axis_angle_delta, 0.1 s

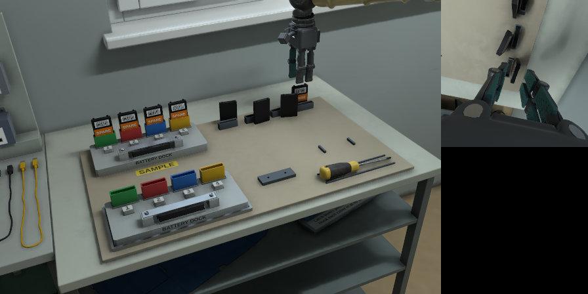R 883 -460 125, 0 1 -100, 93 -38 -1, 35. Base. Camera 71 503 667, 66 -52 -54, -64 -76 -5

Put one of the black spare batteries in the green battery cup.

position: 0.1 -0.1 -0.9; rotation: -0.10 -0.67 -0.74 0.7
base: 0.0 0.0 0.0
